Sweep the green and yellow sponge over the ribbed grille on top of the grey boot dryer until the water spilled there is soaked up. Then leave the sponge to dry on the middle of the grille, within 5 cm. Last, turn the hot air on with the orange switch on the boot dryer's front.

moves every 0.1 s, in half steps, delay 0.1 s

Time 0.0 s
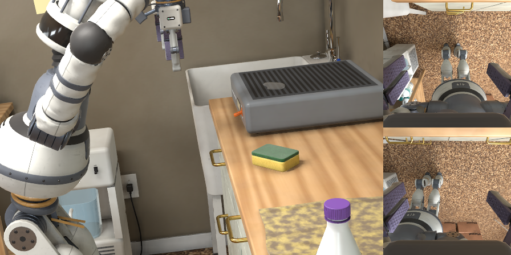C519 R480585627500600500505500400120e438559584 L472585693500600500505500400120e438555745

hold
R507506496499504498500 L500500508
R517514490496508491500 L499500520
R530526481494516484500 L499500535
R544538475490524475500e496512476 L497500549
R555548467488530470500e499518475 L497500549
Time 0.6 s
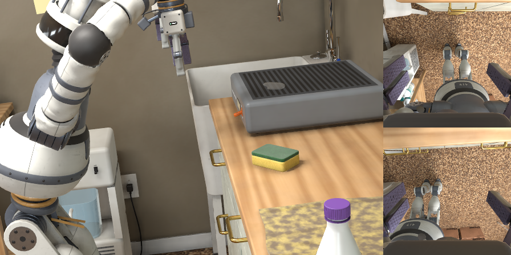C519 R485589625508600496496497400120e438559583 L472585699500600500505500400120e437555748

R560550465488532468500e507524473 L499500539
R563554461487532465500e516534473 L499500525
R562550463487532465500e519534476 L499498510
R560554463487532465500e517530484
R562550463487532463500e513518491
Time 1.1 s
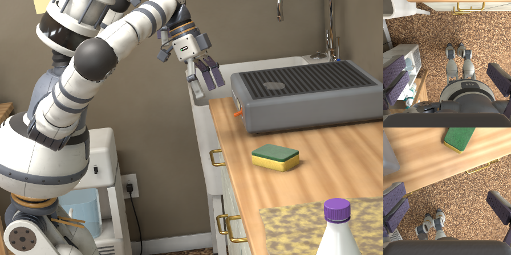C519 R501603615532592479465491407120e441566577 L471585706500600500505500400120e435557755

R560552463487532465500e515516498
R562550463487534465500
R560552465487532465500
R557548466486530467500
R545540471489524472500
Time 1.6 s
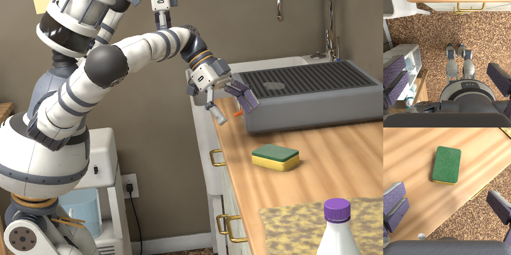C519 R516616605548576456437495422120e446570577 L471585706500600500505500400120e435557754

R535530479491518479500
R520518489495510486500
hold
hold
R501500498500500500496
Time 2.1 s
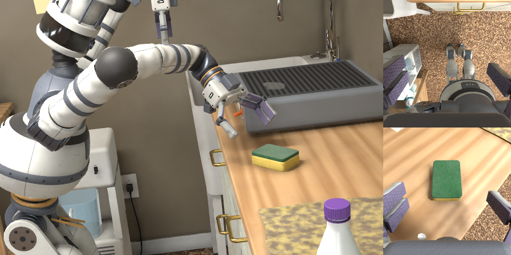C519 R522622602552567447428500430120e450572581 L471585706500600500505500400120e435557754

R506508493
R511516489500500500486
R517524482
R523532477500500500483e510524488
R525536476
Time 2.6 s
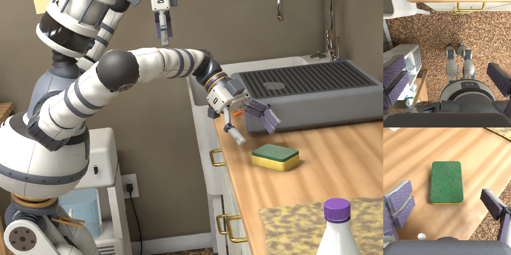C519 R525625599552567447428500431103e451574580 L471585706500600500505500400120e435557754

R524534473500498500495
R518528480
R512518487
R506510493
R503502497
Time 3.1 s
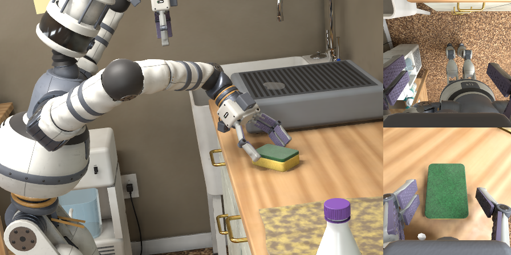C519 R530632594552567447429500430092e453579578 L471585706500600500505500400120e435557754

hold
R500500500
hold
R500500500500500500460
R500500500500500500460
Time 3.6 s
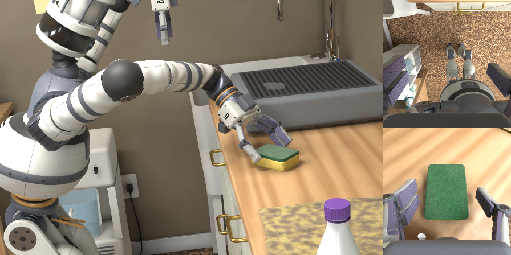C519 R530633593552567447429500430092e453579578 L471585706500600500505500400120e435557754

R500500500500500500460
hold
R500500500500500500470
hold
hold
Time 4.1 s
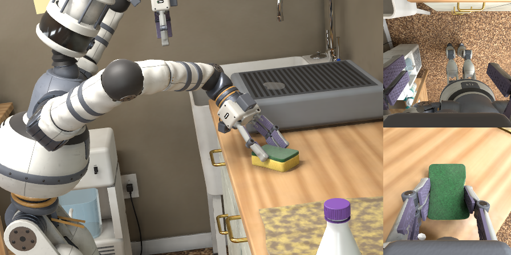C519 R530633594552567447429500430050e453579578 L471585706500600500505500400120e435557754

hold
R502496501
R501484504500498500500
R502466515500492500500
R504446530500484500500
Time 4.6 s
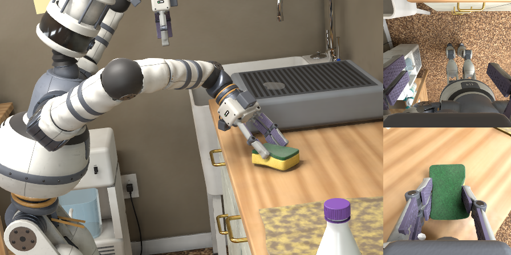C519 R530630594553567448429500429047e453578578 L471585706500600500505500400120e435557754

R507432550500476500500
R511424565500468500500e489476509
R512422576500462500500e489478509
R513422580500458500500e490478512
R513430587501454498500e494480515
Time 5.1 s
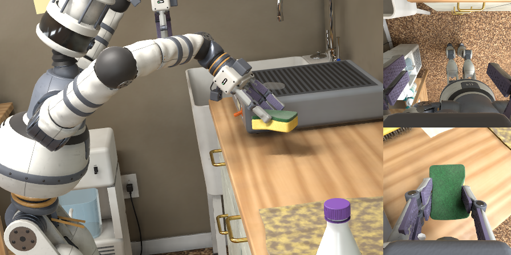C519 R533612609564567463451500413047e450572580 L471585706500600500505500400120e435557754

R512444591501454498500e500486516
R513464595500452500500e506496514
R514484599500448500500e513504514
R513498601501446498500e517510513
R513506601501448498500e521516514
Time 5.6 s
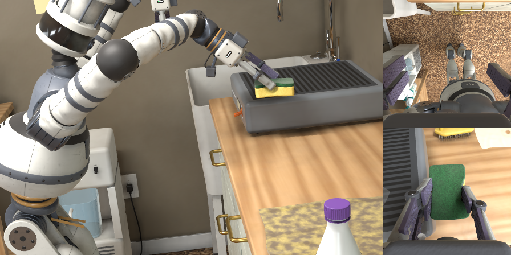C519 R536602634574567494492499400047e451569585 L471585706500600500505500400120e435557754

R513510595502452499500
R511518582502458501500
R507524564500464500500
R505528549501472498500
R505528533502482499500
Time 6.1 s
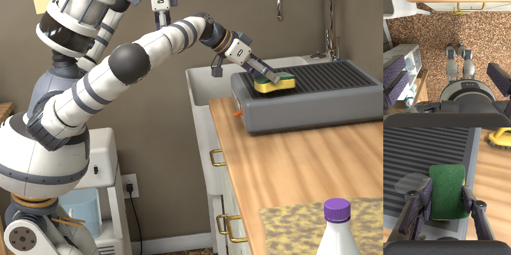C519 R539605655571567521529499404047e456573590 L471585706500600500505500400120e435557754

R504522522502488501500
R503512513502492501500
R500506506500496500500
R499504502
hold
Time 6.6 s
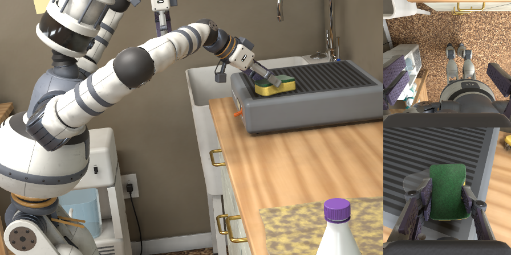C519 R539609660569567527537500407047e459576590 L471585706500600500505500400120e435557754

hold
R499502502
R500502508
R499502518
R500502531
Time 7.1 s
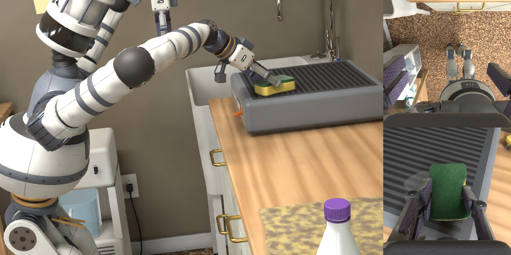C519 R539609660569567527537500407047e459575591 L471585706500600500505500400120e435557754

R499502539
R497500547
R497502549
R498502551
R498502551
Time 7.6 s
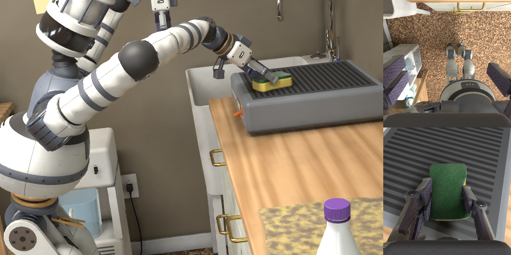C519 R539609671569567527537500407047e461574599 L471585706500600500505500400120e435557754

R499500549
R501502548
R507502541
R513502528
R517500507
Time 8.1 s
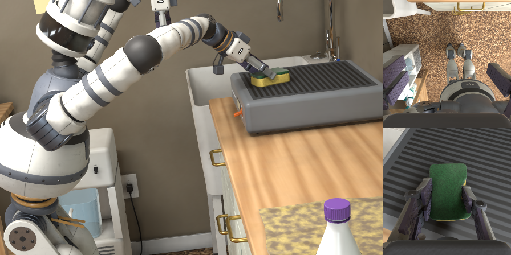C519 R539609683569567527537500407047e462573610 L471585706500600500505500400120e435557754

R518500486
R515500467
R510502455
R506502450
R504500449
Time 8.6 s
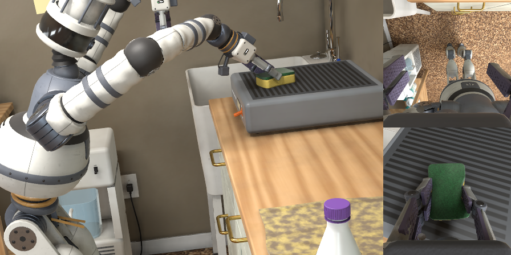C519 R543609677569567528537500407047e463574608 L471585706500600500505500400120e435557755

R504500449
R504502449
R503502451
R504502455
R503502466
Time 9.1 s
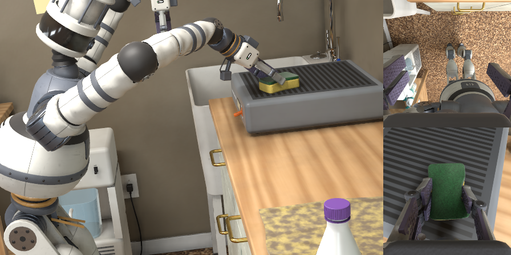C519 R543609664569567528537500407047e460574597 L471585706500600500505500400120e435557755

R503502476
R501502488
R500500494
R501500498
hold
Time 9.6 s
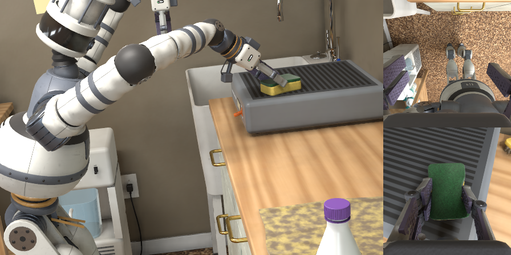C519 R543609660569567528537500407047e459574593 L471585706500600500505500400120e435557754

hold
R506496508
R516488519
R528482535
R537480546
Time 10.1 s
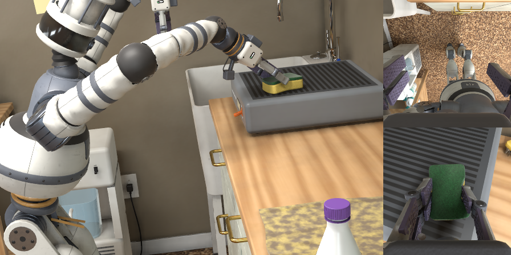C519 R546607662569567527537500407047e460574596 L471585706500600500505500400120e435557754

R545486556501498498500
R549492561
R547500561
R545504556
R536510543
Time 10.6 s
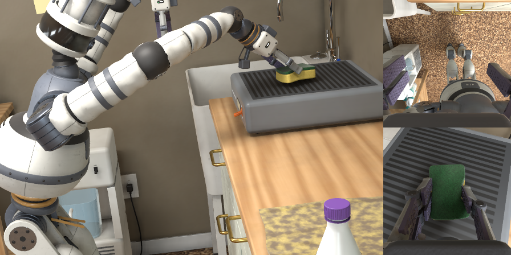C519 R557605676568568528538500407047e466578616 L471585706500600500505500400120e435557754

R528514535
R520514524
R514510516501500498540
R508506508501500498540
R503502503501500498540
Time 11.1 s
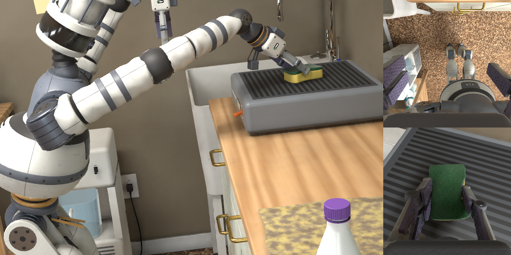C519 R563608683568567528538500407047e468585632 L471585706500600500505500400120e435557754

R502502501500500500540
R500500500500500500539
hold
hold
hold
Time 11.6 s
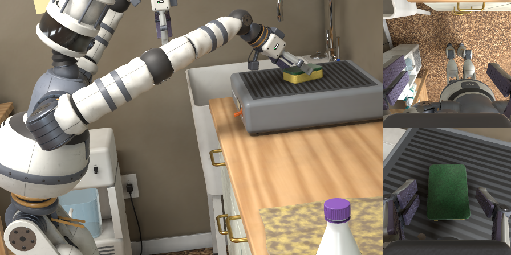C519 R563609683569567528538500407092e468586632 L471585706500600500505500400120e435557754

hold
hold
R491490495
R478480490
R461468483e494464440
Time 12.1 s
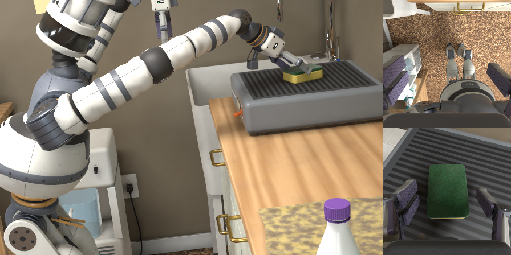C519 R562608683569567528538500407092e467585631 L471585706500600500505500400120e435557754

R448462479498498499492
R435462474492496498500
R424470467485494494473
R412486459472490488500
R405500455461488483460e451448430
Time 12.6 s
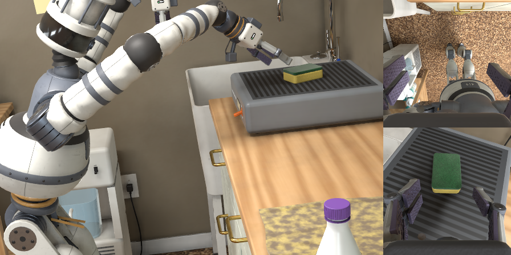C519 R546599676572565525540491409073e462572613 L471585706500600500505500400120e435557754

R399510453454484479500e451456439
R397514453450484478468e460474441
R394516450448484477500e473494441
R397516451448482477475e486510446
R408522456448482479500e499520458
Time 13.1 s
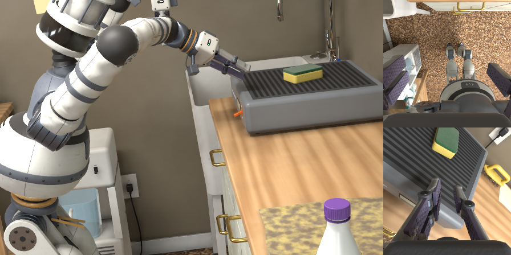C519 R519601664582556511545447428018e451563595 L471585706500600500505500400120e435557755

R421532464449484482490e510526472
R447548475452482485500e515522490
R471564484453482489500e517516505
R491576493457482492500
R498586499458480495500
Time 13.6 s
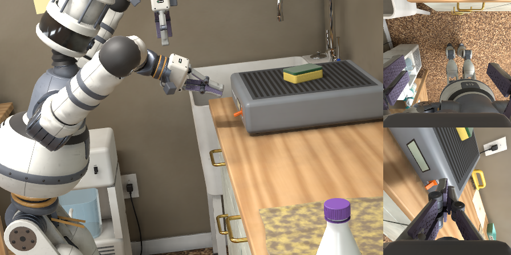C519 R504613657589545504544417465000e452568589 L471585706500600500505500400120e435557755

R502582501460480495500
R502576499464482496500
R502560501472488496500
R502542501480490497500
R500522500
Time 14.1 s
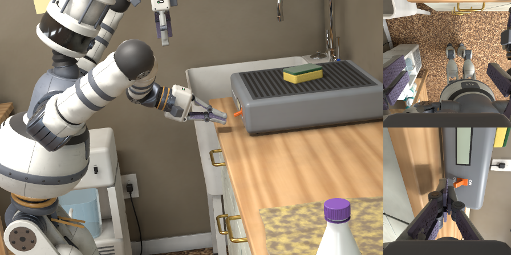C519 R505631657591542504542409499000e459572596 L471585706500600500505500400120e435557754

R500508500498498501500
hold
R500500500
hold
R502502499
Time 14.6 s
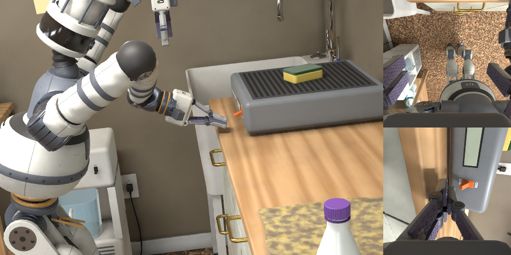C519 R505633657591542504542409502000e460573597 L471585706500600500505500400120e435557754

R508506500e507512498
R516510500
R522512502
R525510501
R527506501
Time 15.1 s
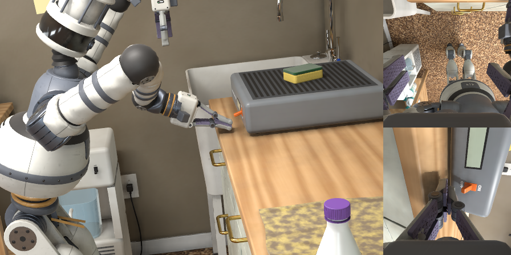C519 R509635657591542504542409502000e461575597 L471585706500600500505500400120e435557754

R523500500
R516494500
R510488501
R504484501
R500482500
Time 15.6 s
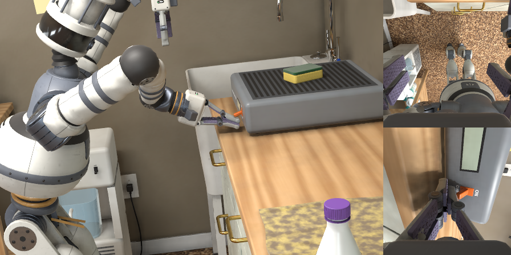C519 R513634657590542504542409502000e461576596 L471585706500600500505500400120e435557754

R500480500
R502484501
R502490501
hold
R500496500
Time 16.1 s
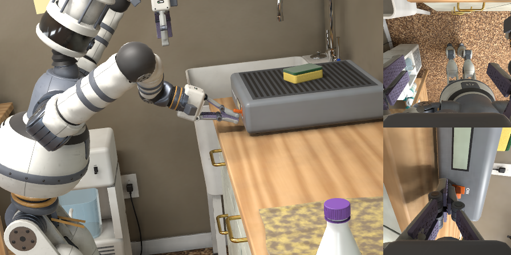C519 R513631657590543504543410502000e459574596 L471585706500600500505500400120e435557754

hold
hold
R492498500
R480496499500500500510
R465488499499500502500
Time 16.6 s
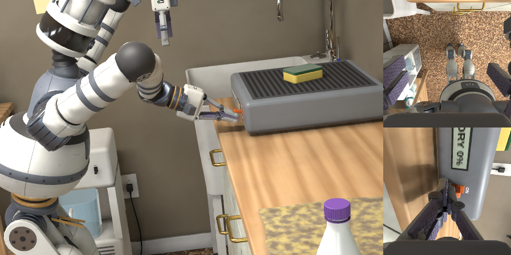C519 R512630657591542504542409502000e459573596 L471585706500600500505500400120e435557754

R457478498498500506540
R457458498499500510540e471472484
R459440499499502512540e471476471
R463432498498500514540e478494467
R467434499498500514540e485500471
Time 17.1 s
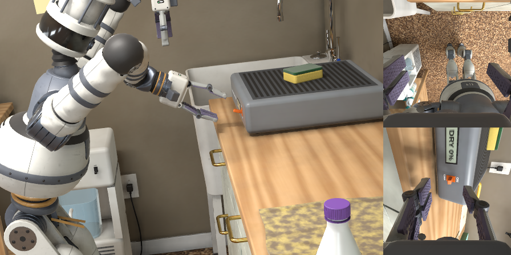C519 R502622657588547504547412502053e454568592 L471585706500600500505500400120e435557755

R475446499499500510540e489500480
R482462499500500506527e494500490
R492482500e501504496
hold
hold
